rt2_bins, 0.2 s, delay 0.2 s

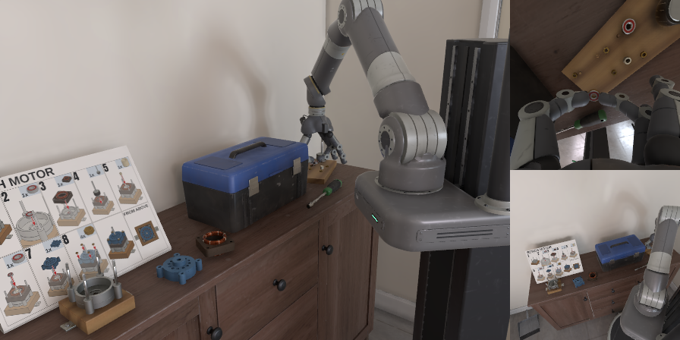R 142 -608 75, 1 0 -100, -95 -32 -1, 14, tips 0 -21 158, 30 101 174, 0 16 160, -30 101 174. Base. Camera 473 915 555, -7 -95 -31, -100 8 -3

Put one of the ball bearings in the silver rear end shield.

0 139 140 162 124 128 131 255 128 128 128 128 126 129 128 128 128 128 126 129 128 128 128
